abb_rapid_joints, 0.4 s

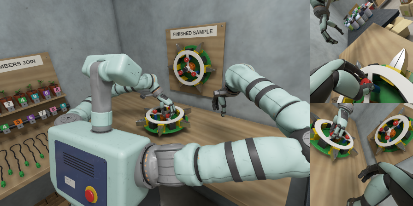R joints 76 109 -33 118 137 -77 26, 474 -299 1021, 0 0 -100, 82 57 0, 48, tips 13 9 104, 20 70 105, 5 70 105. L joints 105 45 -61 100 126 -77 11, 486 -46 951, 0 -1 -100, -1 100 -1, 12, tips 24 -27 103, 19 -53 106, 3 -49 105. Torso joints 119. Base. Camera -178 -394 1363, 77 49 -41, 49 -87 -11
T_ROB_R: MoveAbsJ [75.7,109.3,-32.7,118.2,137.3,-77.1,25.8], vmax, fine, tool0;
T_ROB_R: g_MoveTo 48.3;
T_ROB_R: Set_thumb [12.6,8.9,104.4];
T_ROB_R: Set_index [20.0,70.1,105.2];
T_ROB_R: Set_middle [5.4,69.5,104.7];
T_ROB_L: MoveAbsJ [105.5,45.3,-60.8,100.4,125.7,-77.0,10.8], vmax, fine, tool0;
T_ROB_L: g_MoveTo 12.0;
T_ROB_L: Set_thumb [23.6,-26.7,103.4];
T_ROB_L: Set_index [19.5,-53.2,105.7];
T_ROB_L: Set_middle [3.0,-49.3,104.6];
Set_torso [118.6];
Set_base [0.0,0.0,0.0];

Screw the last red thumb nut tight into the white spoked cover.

T_ROB_R: MoveAbsJ [75.6,109.4,-32.7,118.2,137.3,-77.0,25.7], vmax, fine, tool0;
T_ROB_R: Set_thumb [12.8,8.8,104.3];
T_ROB_R: Set_index [20.7,69.6,105.1];
T_ROB_R: Set_middle [5.4,70.5,104.7];
T_ROB_L: MoveAbsJ [106.3,45.5,-61.4,100.7,125.4,-77.0,12.7], vmax, fine, tool0;
T_ROB_L: g_MoveTo 13.3;
T_ROB_L: Set_thumb [23.7,-25.3,103.5];
T_ROB_L: Set_index [19.3,-54.6,105.6];
T_ROB_L: Set_middle [3.0,-50.4,104.6];
Set_base [-0.1,-0.2,0.0];
